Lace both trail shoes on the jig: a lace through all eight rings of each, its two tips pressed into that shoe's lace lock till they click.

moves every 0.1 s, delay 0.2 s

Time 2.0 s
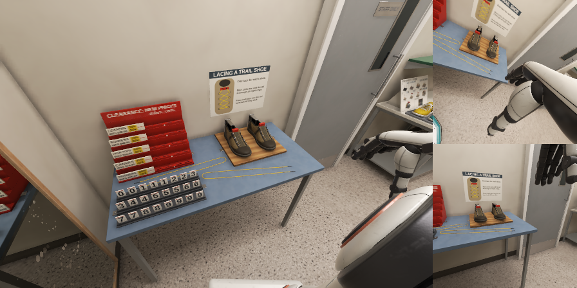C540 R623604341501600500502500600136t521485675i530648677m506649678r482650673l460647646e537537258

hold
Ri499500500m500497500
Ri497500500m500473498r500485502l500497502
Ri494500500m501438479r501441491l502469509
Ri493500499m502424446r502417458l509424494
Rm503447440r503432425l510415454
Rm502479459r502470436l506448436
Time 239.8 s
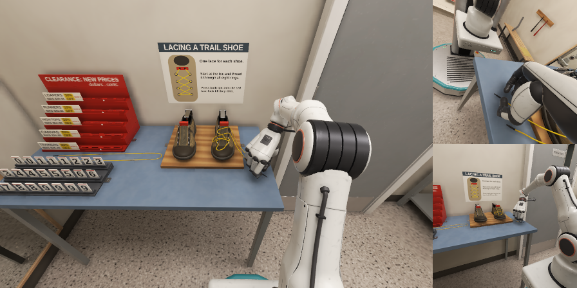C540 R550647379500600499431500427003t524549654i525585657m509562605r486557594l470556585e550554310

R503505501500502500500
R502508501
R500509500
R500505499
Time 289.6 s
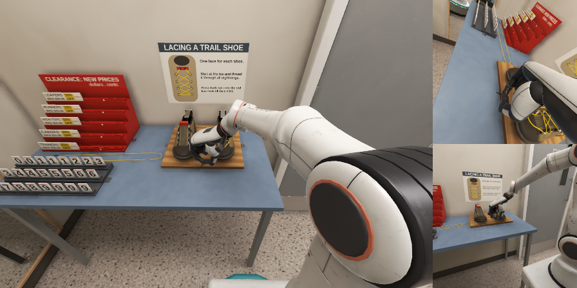C540 R489627384499600504416497555000t524558654i526575656m509564590r485560580l469560572e538538270

R505468520508511493500
R505474519511510489500
R504479518514509486500
R503484516515507484500
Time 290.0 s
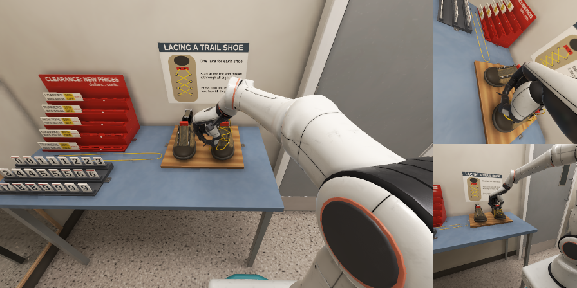C540 R492612394510599514428497570000t524558654i526575656m509564589r485560580l469560572e538537267

R502488515515505483500
R502492513514504483500
R502494512514503483500
R502496511513503484500
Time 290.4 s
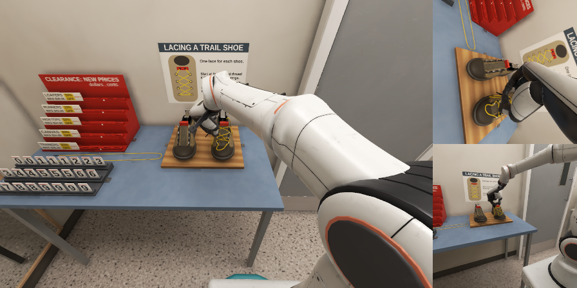C540 R494606402534589531435498576000t524558654i526575656m509564589r485560580l469560572e538537265

R502496512513503483500
R502496513513503483500
R502497513514503483500
R503497513514503482500
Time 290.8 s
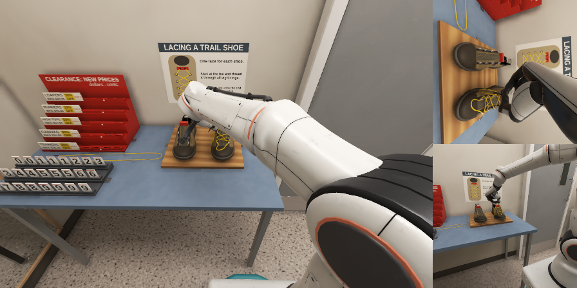C540 R496603409555571544439498579000t524558654i526575657m509564589r485560580l469560572e535538268

R503498513513503482500
R504497515515504481500
R505497517517504478500
R505497520518505477500
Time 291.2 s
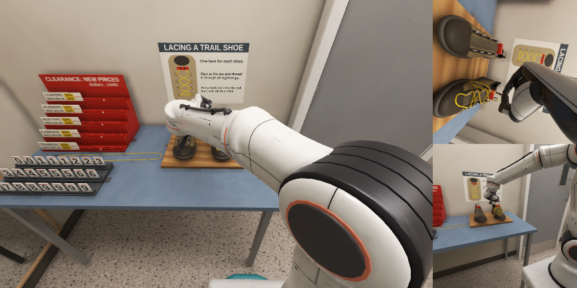C540 R499600416572545552443496582000t524558654i526575657m509564589r485560580l469560572e530539275

R506500522516504479500
R510505525512503483500
R514510527508502488500
R516515526
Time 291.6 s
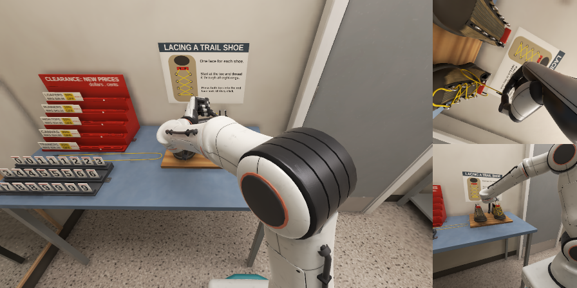C540 R502598426584511553447493585000t524558654i526575657m509564589r485560580l469560572e521544287

R514517521
R508519511501499499500
R503514504
R501506500
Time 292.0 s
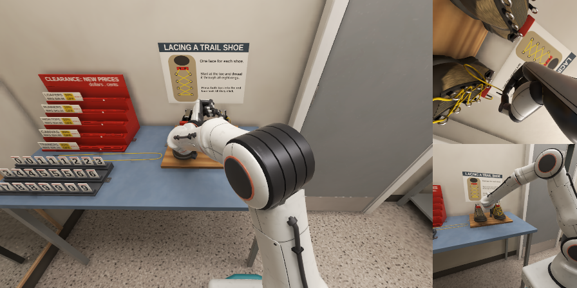C540 R507605435585506553448492585000t524558654i526575657m509564589r485560580l469560572e518548296

hold
Rt503518490i504482489r500501499
Rt502515492i503485491r500501500l501499501
Rt502512493i503487493m500499501r500500501
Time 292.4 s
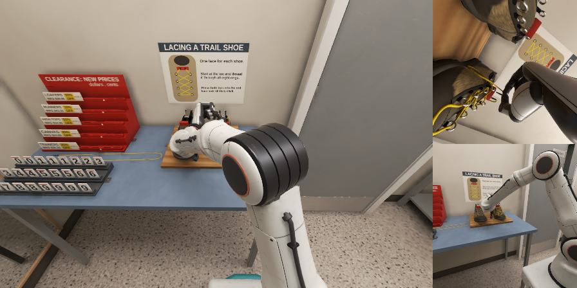C540 R507606435585505553447492585000t524558654i526575657m509564589r486560580l469560572e518549297

Rt502511494i502489494m500499503r500500502l501499502
hold
Rt501512493i500488493m500500502r500500502l501499502
hold
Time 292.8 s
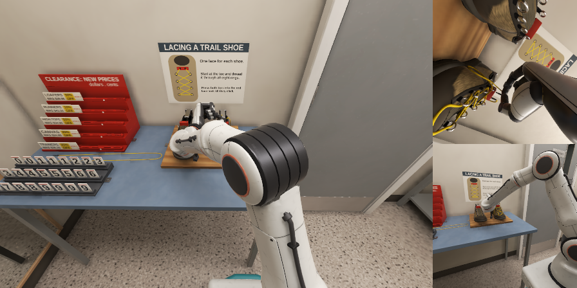C540 R507606435584505553447493585000t524558655i528575657m509563592r486560582l469559574e518549297

Rt502514493i501487492m500500501
hold
Rt502515492i502486492
Rt503516491i503485491m500500499r500500499
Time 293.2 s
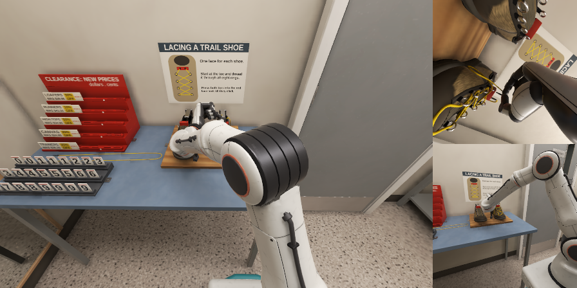C540 R507606435584505553447493585000t524558655i526575657m509563593r486560583l470558575e518549297

hold
R501500499t502517490i502484490l500501499
R501502500
R501504500t502518489i501483489m500500499r500501498
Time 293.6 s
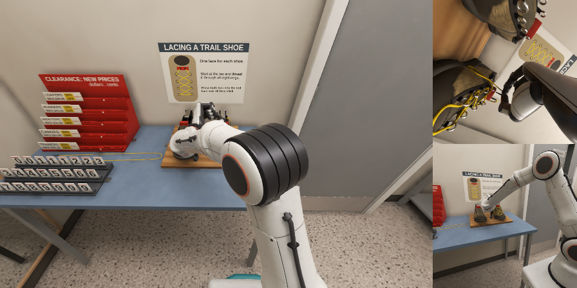C540 R507607435584505553447493585000t525558655i528575657m509563592r486560582l469558575e518549297

R501505499
R501505499t503519489i503482488m500501498l500500499
hold
Rt503520488i503481487r499501499
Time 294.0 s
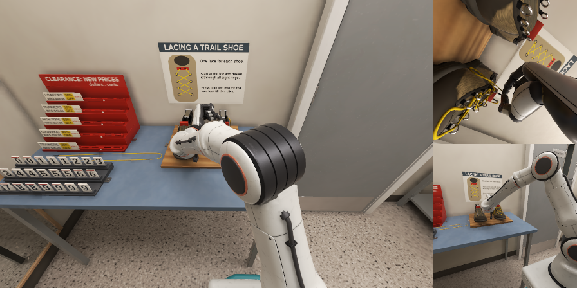C540 R507608436584505553447492584000t524558655i528575657m509563591r486561581l469559574e517549298

hold
hold
R502503499
R502506499
R502508499
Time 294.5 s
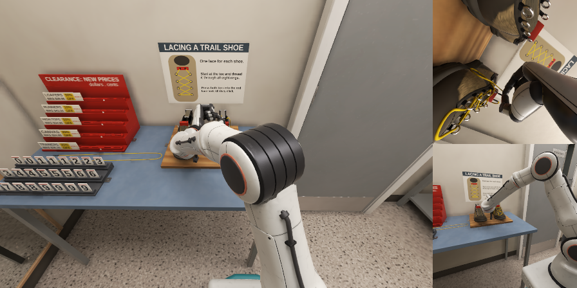C540 R507608436584505553447492584000t523558655i527575657m509564590r485561580l469559573e517549298

R502510499
hold
R502505499
hold
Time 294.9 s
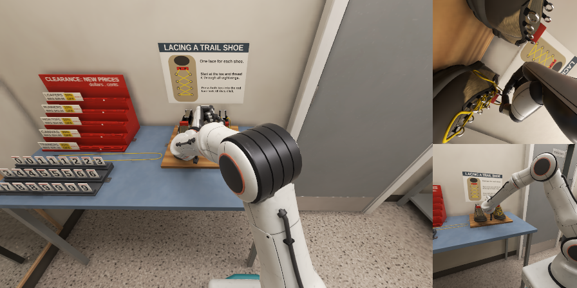C540 R507610436584505553447492584000t523558655i526575657m509564590r485561580l469559573e517550299

hold
R502501499
R502498499
R502497499
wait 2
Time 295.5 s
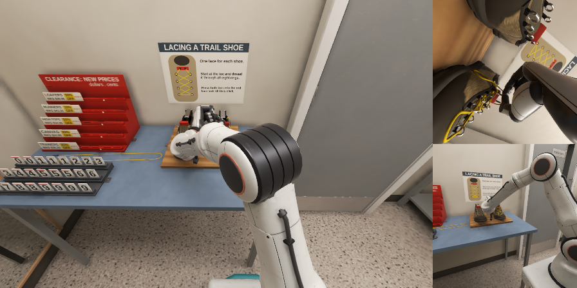C540 R507610436584505553447493585000t523558655i527575657m509564590r485561580l469559573e517550298

Rt504518490i504483489r500499500
Rt502507494i501493494m500497505r500497504l501499502
Rt502495499i500505498m500498511r501495507l501497508
Rt501491500i499510500m499499513r500498507l502496508
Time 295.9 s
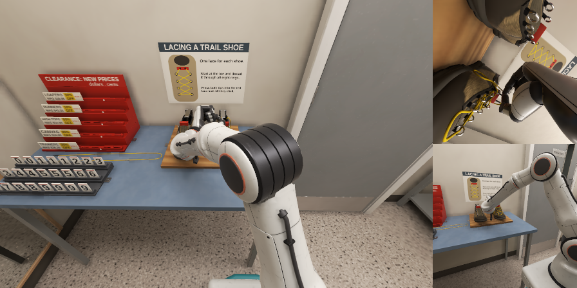C540 R507610436584505553447493585000t523558655i526575657m509564590r485560581l469559573e517550298

Rt500490501i498511501r500499505l501498508
Rt500494501i499506501m500500503r500500503l500501504
Rt500498500i500501500m500500502r500500503l500500502
Rr500500503l500500501
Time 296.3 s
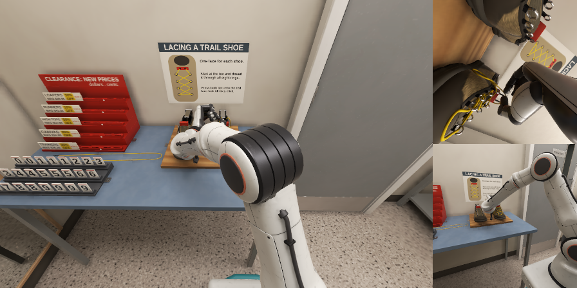C540 R507610436584505553447492585003t524549655i525585657m509562604r486557589l470555583e517550298

R497499496r500500503l501500501
R488499491
R482496484
R481491479
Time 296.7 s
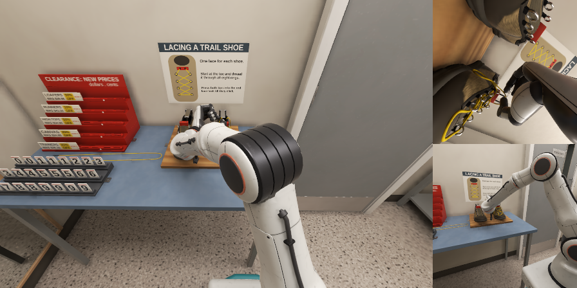C540 R506610435584505553447493585004t524548654i526585657m509561605r486557593l470555585e516550298

R482486476r500500501
R482482472
R485482473
R489485479500501499500
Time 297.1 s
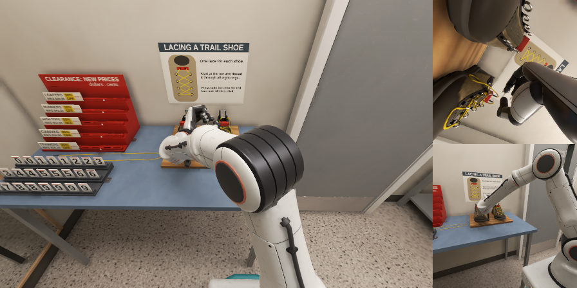C540 R497606425584505554447492584004t524548654i526585657m509561605r486557594l470556585e515547291

R493490487
R498496494500501500500
hold
R501499500
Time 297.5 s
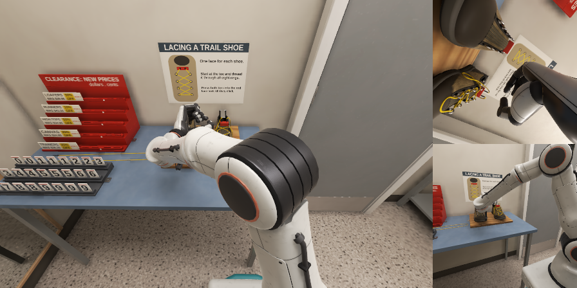C540 R492601418584504554447493584004t524548654i526585657m509561605r486557594l470556585e516545287

hold
R499501493498502508500
R495504481494506521500
R492506471490509532500
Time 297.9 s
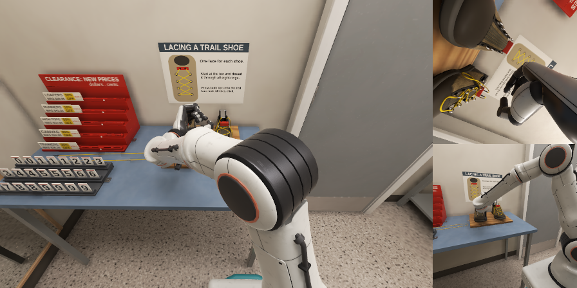C540 R492601417585506553448492585004t524548654i526585657m509562605r486557594l470556585e516545287

R490508465487511539500
R491510464486512542500
R492511464486512544500
R494512465487512543500
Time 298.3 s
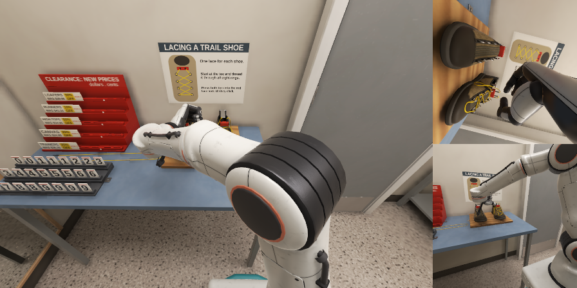C540 R488608404576554537466485593004t524548654i526585657m509562605r486557594l470556585e523541278

R496512465487512542500
R497513467487511539500
R498511472489509534500
R499509478491508528500
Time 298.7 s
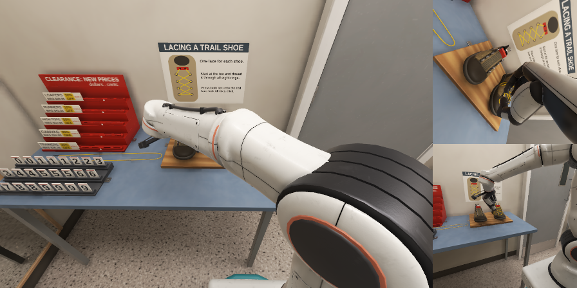C540 R483616387532594512491490599004t524548654i526585657m509562605r486557594l470556585e535537266

R500505488495505516500
R501502496498502506500
R502500499499500501500
hold
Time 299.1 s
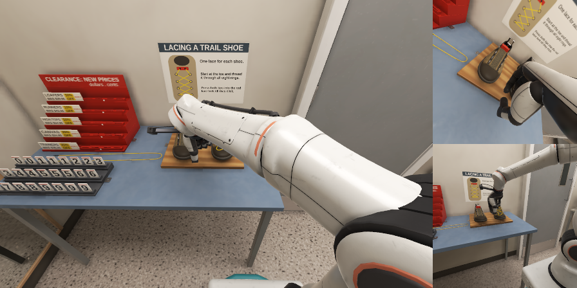C540 R480620379500600501501499600004t524548654i526585657m509562605r486557594l470556585e539537260

hold
hold
hold
B501502500
B502512500
